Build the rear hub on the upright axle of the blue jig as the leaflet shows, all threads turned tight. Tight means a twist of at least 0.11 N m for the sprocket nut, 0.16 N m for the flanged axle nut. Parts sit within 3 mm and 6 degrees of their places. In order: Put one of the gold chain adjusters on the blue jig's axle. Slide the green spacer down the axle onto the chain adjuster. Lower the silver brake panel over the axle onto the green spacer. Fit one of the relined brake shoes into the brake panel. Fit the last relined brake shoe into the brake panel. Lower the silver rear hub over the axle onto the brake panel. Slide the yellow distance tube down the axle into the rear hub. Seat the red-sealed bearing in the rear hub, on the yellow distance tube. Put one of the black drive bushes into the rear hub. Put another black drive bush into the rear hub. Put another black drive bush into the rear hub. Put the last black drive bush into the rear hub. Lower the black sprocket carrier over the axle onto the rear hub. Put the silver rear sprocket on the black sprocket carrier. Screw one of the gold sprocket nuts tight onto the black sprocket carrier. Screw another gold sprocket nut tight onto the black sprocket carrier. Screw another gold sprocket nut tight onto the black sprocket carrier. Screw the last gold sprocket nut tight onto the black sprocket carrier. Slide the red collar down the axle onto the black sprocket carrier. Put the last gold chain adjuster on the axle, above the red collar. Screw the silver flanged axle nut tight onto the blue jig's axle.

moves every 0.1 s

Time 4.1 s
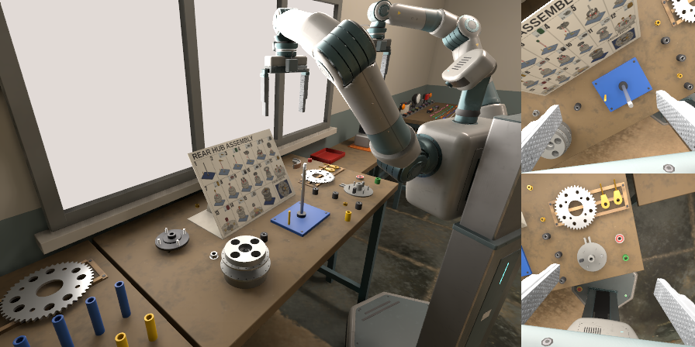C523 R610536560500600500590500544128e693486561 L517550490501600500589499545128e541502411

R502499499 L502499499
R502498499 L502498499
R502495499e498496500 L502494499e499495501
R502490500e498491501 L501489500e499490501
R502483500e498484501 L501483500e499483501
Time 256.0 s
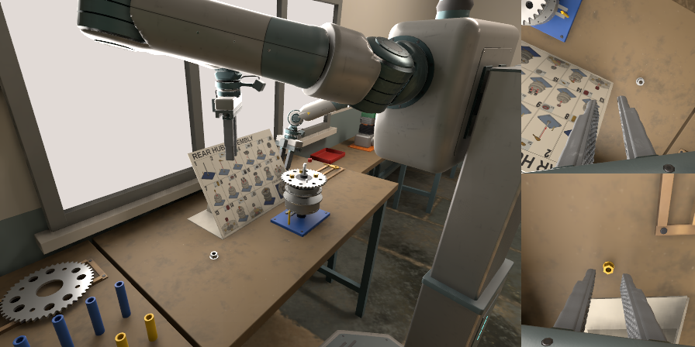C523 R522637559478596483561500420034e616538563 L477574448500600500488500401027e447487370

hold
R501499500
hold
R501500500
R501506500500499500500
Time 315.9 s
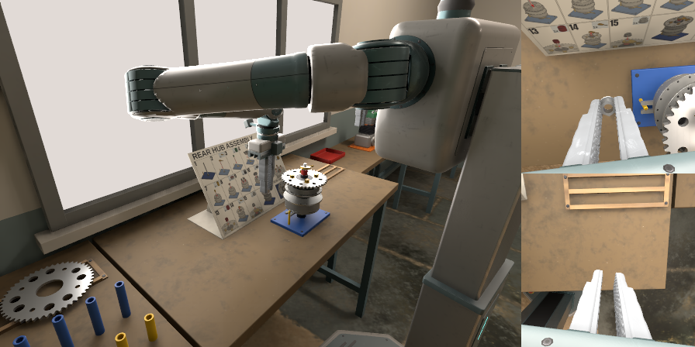C523 R601574546500600499578501562016e685503561 L505604461499600500556500583018e444522404

L557458536500459499500
L557458533500462499500
L553463528500468499500
L545468523501474500500
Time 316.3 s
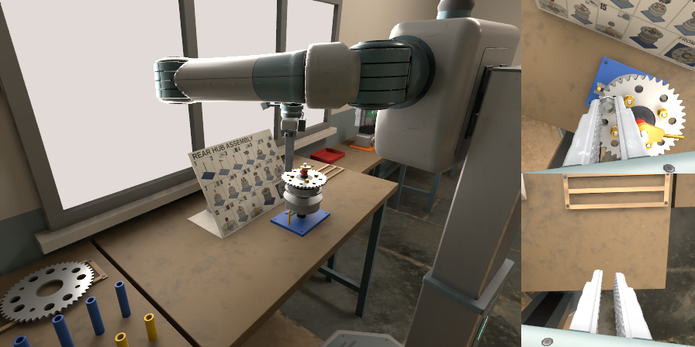C523 R601574546500600499578501562016e685503561 L523591472500600499515501599018e451517430

L533477516501482500500
L522484510501489500500
L512491504500494499500
hold
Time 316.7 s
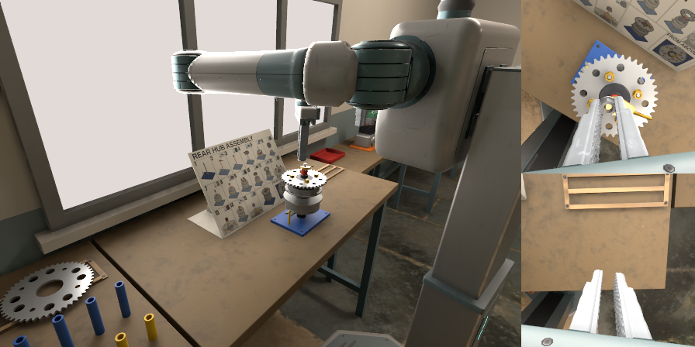C523 R602574546500600499578501562016e685503561 L533585477499600500499500600018e456514441

hold
L500500498
hold
hold
hold
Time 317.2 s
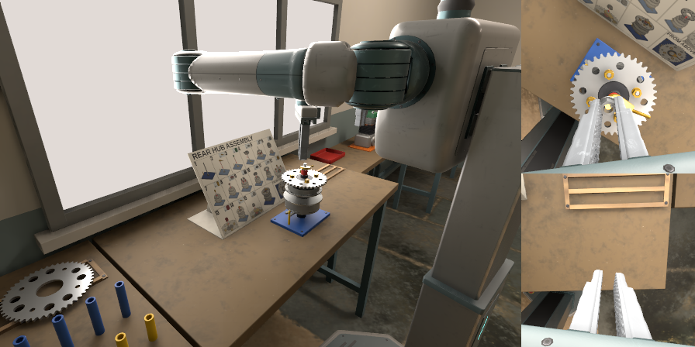C523 R601574546499600499578501562016e685503561 L533585477500600500498500600018e456514441

hold
L499499497
hold
hold
hold
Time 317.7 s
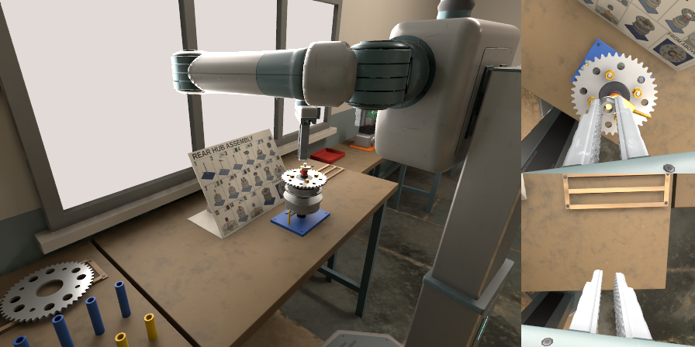C523 R601574546500600499578501562016e685503561 L533585477500600500498500600018e456514441

hold
L506502503
L511505507e508501514
L511509507
L507511505
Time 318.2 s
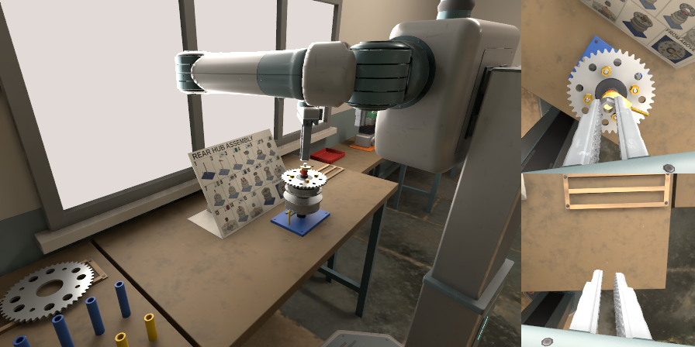C523 R601574546500600499578501562016e685503561 L535586478500600499498501600018e458515444

L503512501501500500500
L501512499
L500511498
L500510498
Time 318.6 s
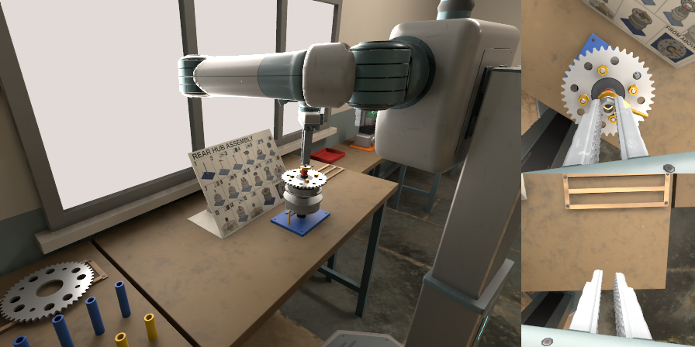C523 R601574546500600499578501562016e685503561 L536590479500600500498500600018e459517445

L500508499
hold
hold
hold
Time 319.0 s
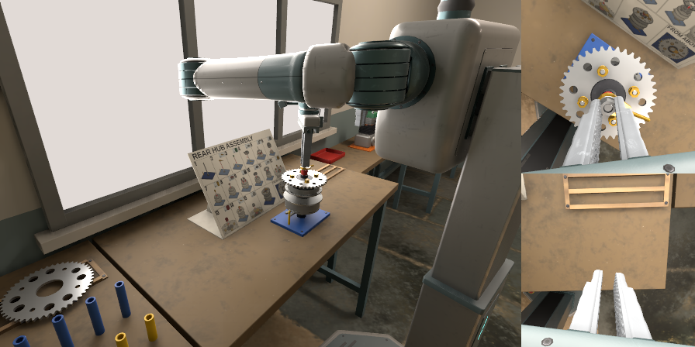C523 R601574546499600499578501562016e685503561 L536592479500600500498500600018e459519445

L500501499500523500500
L500501499500546500500
L500501499500565500500
L501501499500571500500
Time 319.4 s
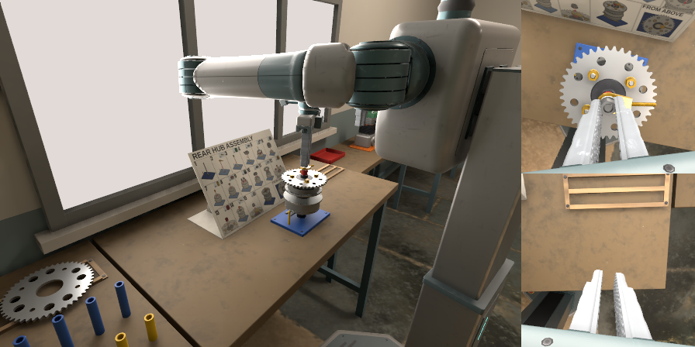C523 R601574546499600499578501562016e685503561 L536592479500600500544500590018e459518445

L501501499500573500500e501490502
L501501499500574500500
L501501499500574500500
L501501499500574500500
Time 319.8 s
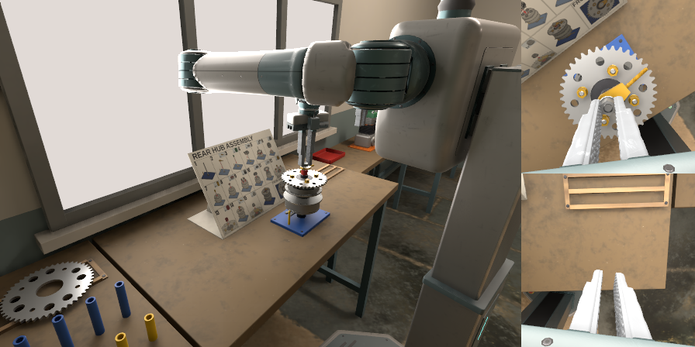C523 R601574546500600499578501562016e685503561 L536592479500600500596500528018e459514445

L501501499500574500500
L501501499500574500500
L501501499500574500500e501490502
L501501499501574500500
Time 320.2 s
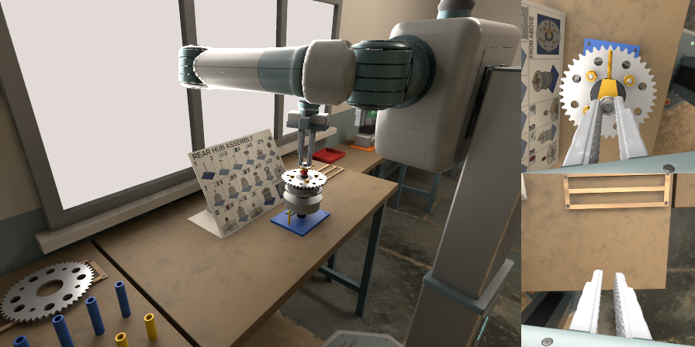C523 R601574546500600499578501562016e685503561 L536592479500600499586499449018e459512446

L501501499501574500500
L501501499501574500500
L501501499501574501500
L501501499501574500500
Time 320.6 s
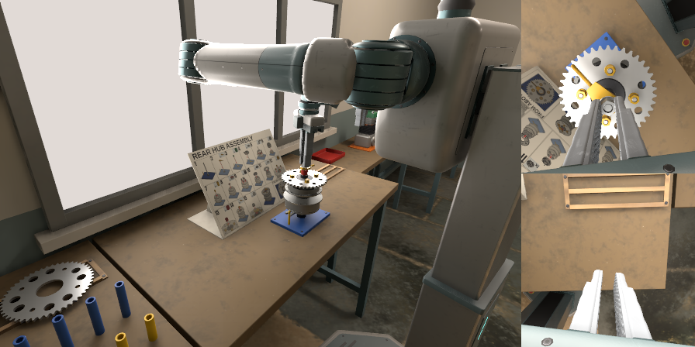C523 R601574546500600499578501562016e685503561 L536592479500600499520499402018e460509446

L501501499501574500500
L501501499500574500500
L501501498500574500500e502490502
L501501498501574500500
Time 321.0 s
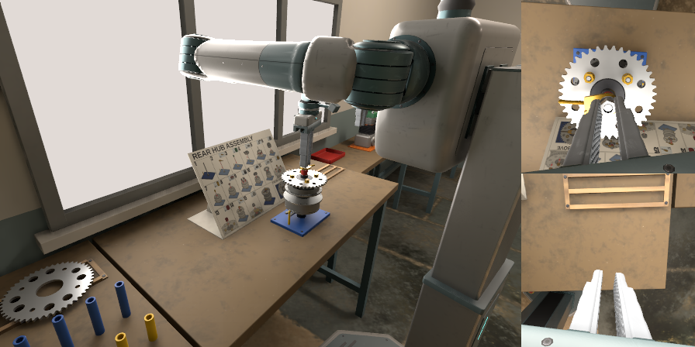C523 R601574546500600499578501562016e685503561 L536592479500600499442499419018e460506447

L501501498501574500500
L501501498500574500500
L501501498500574500500
L501501499500574500500
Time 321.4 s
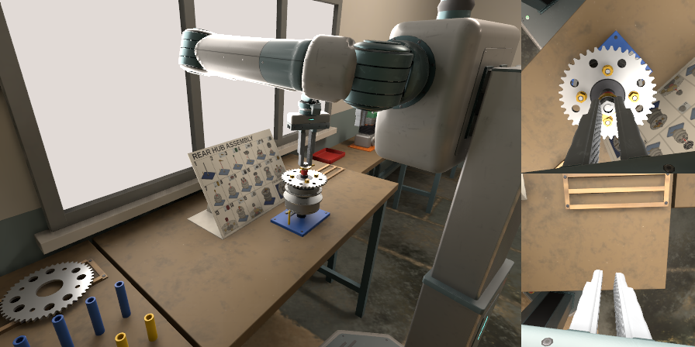C523 R601574546500600499578501562016e685503561 L536592479500600500401500488018e461503447

L501501499500574500500
L501501499500574500500e501491501
L501501499500574500500
L501501499500571500500
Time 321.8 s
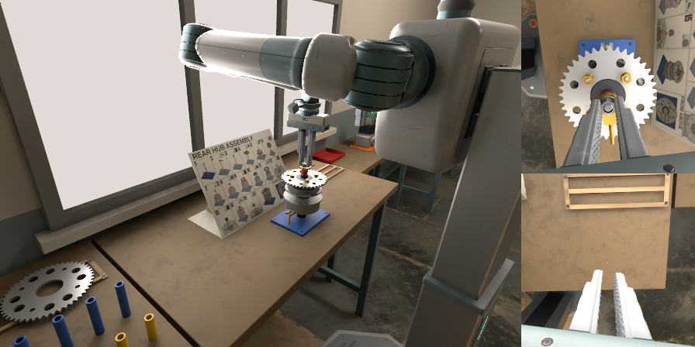C523 R601574546500600499578501562016e685503561 L536592479500600500424500565018e461500448

L501501499501551500500
L501501499501529500500
hold
hold
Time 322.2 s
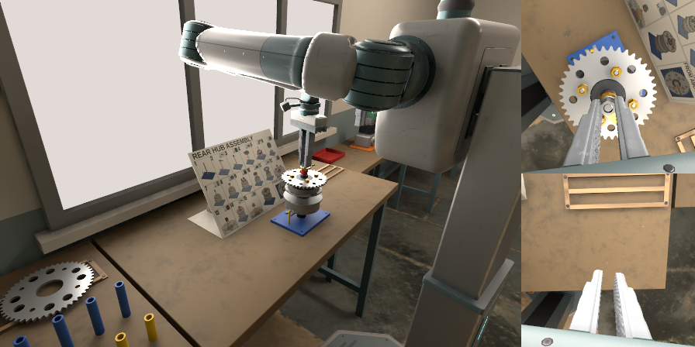C523 R601574546500600499578501562016e685503561 L536592479500600500450500587018e461499448

hold
hold
L501501499500500500510
hold
hold
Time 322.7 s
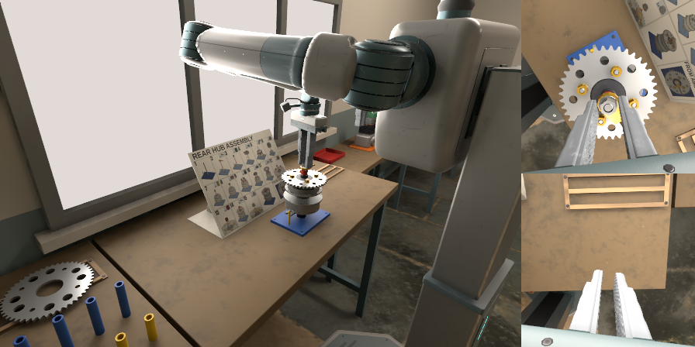C523 R601574546500600499578501562016e685503561 L536593479500600500450500587028e462499448

hold
L499499498501488500500
L499499498501466500500
L500499498500445500500
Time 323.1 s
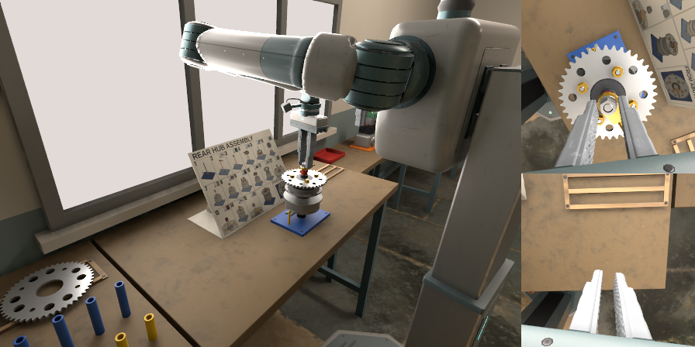C523 R602574546500600499578501562016e685503561 L536592479500600500440500580028e461500448

L500499498500432500500e498507499
L500500498500428500500
L500500498500427500500
L500499498501427500500
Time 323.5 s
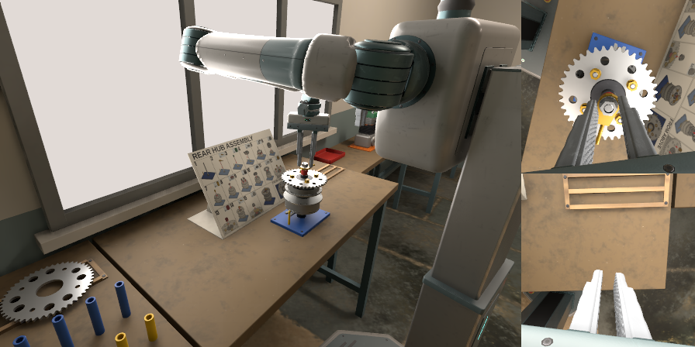C523 R601574546499600499578501562016e685503561 L536593479500600500401500515028e461502448

L500499499501426500500e499507499
L500499499501426500500
L501500499500426500500
L501499499500427499500
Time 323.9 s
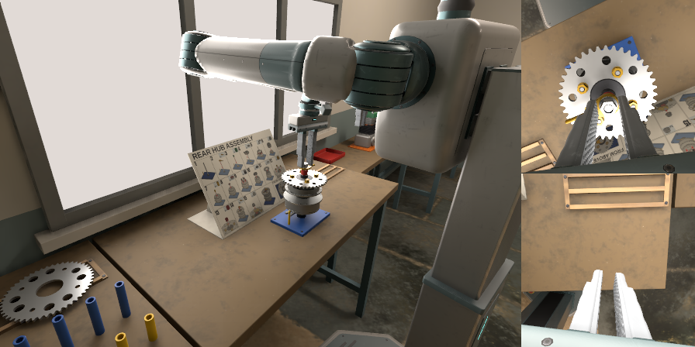C523 R601574546500600499578501562016e685503561 L536592479499600500422499437028e461505447

L501499499500427499500
L500499498500427500500e498509498
L500500498500426500500
L500499498500426500500
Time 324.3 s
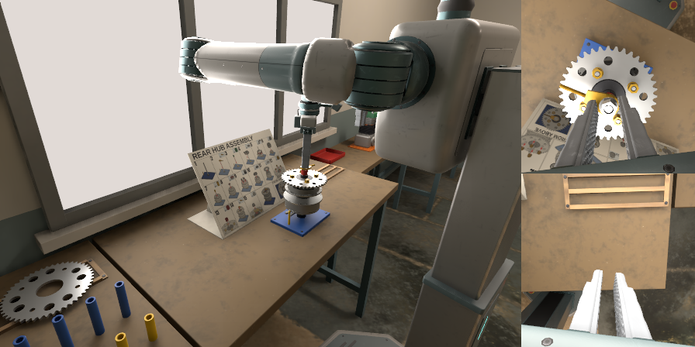C523 R601574546500600499578501562016e685503561 L536592479500600499494499400028e460508447

L500499499500426500500e498507498
L499499499500427500500
L499500499500427500500
L500500498500427500500
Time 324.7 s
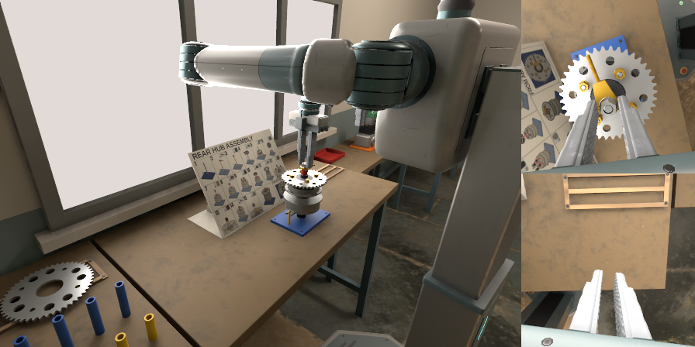C523 R601574546499600499578501562016e685503561 L536592479500600499570500428028e460510446

L500499498500426500500
L500499498500426500500e499508498
L500499498501426500500
L500499499501427500500
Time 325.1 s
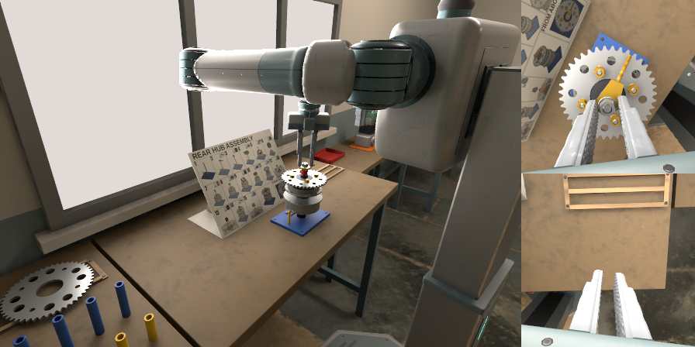C523 R601574546500600499578501562016e685503561 L536592479500600500600500503028e459513446

L499500498500427500500
L499500498500427499500e498508496
L500499498500435499500
L500499499501456500500
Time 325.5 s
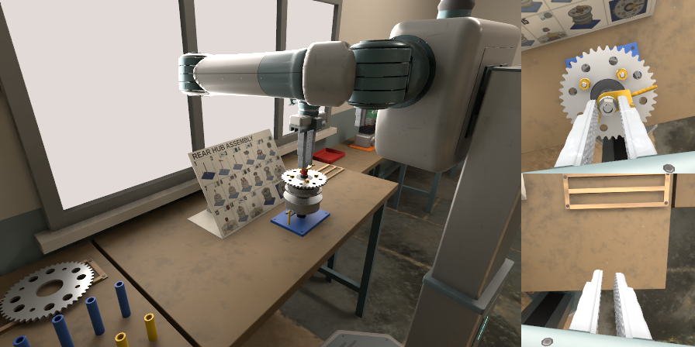C523 R601574546500600499578501562016e685503561 L536592479500600500566500575028e459516445

L500499499500478500472
hold
hold
hold
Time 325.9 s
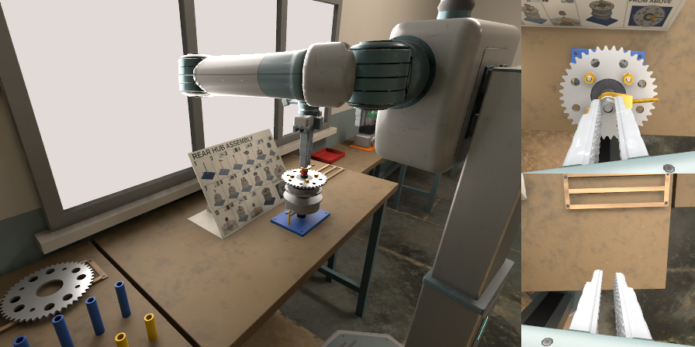C523 R601574546499600499578501562016e685503561 L536592479500600500551500586018e459517445

L500499499500509500500
L500499499501530500500
L500499499501551500500
L500499499500566500500
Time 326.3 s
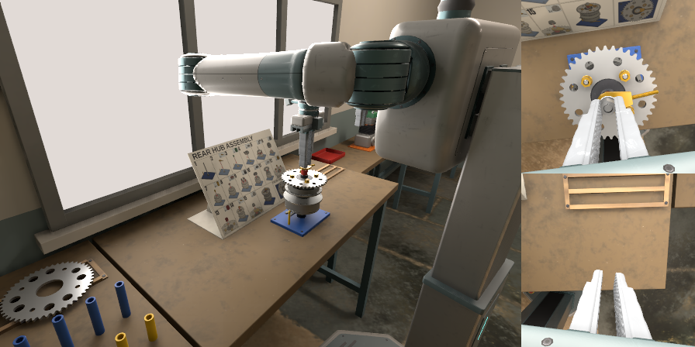C523 R601574546500600499578501562016e685503561 L536592479500600500571500571018e459516445

L501499499500571500500
L501499499500573500500
L501499499500573500500e502490503
L501499499500574500500
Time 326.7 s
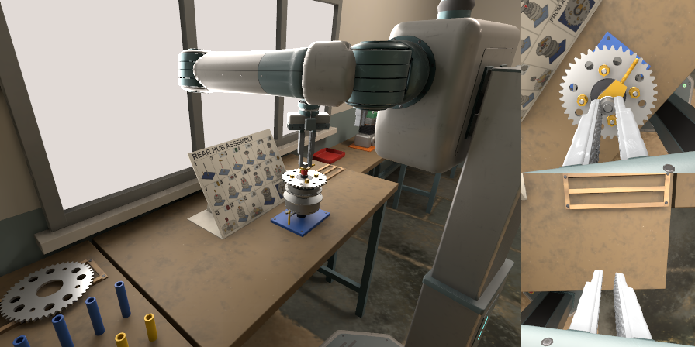C523 R601574546500600499578501562016e685503561 L536592479500600499600500497018e459514446

L501499499500574500500
L501500499500575500500
L501500499500575500500e501489502
L501500499500576500500
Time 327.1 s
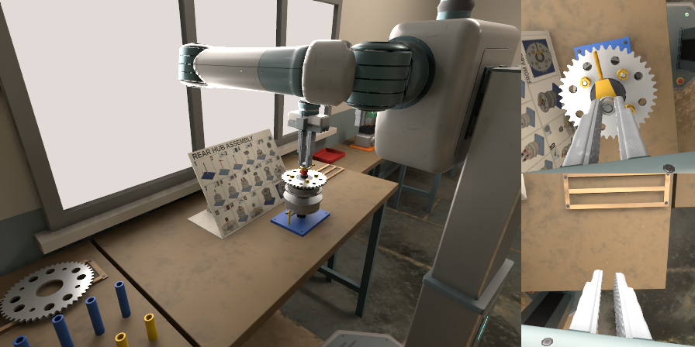C523 R601574546500600499578501562016e685503561 L536592479500600499565500424018e460510446

L501500499500577500500
L501500499500577500500
L501500499500577500500
L501500499500576500500
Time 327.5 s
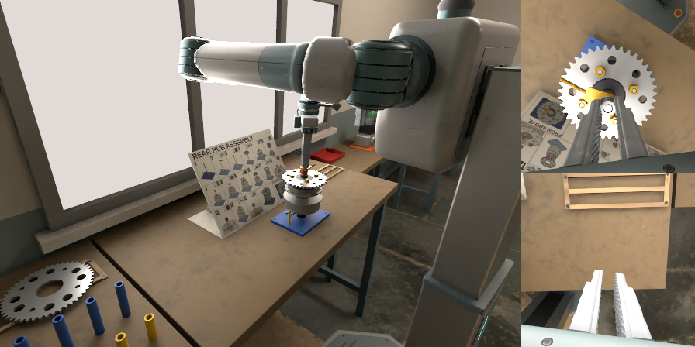C523 R601574546500600499578501562016e685503561 L536592479500600499484499401018e460507447

L501500498500575500500
L501500498500575500500
L501500498500574500500e501489501
L501500498500574500500
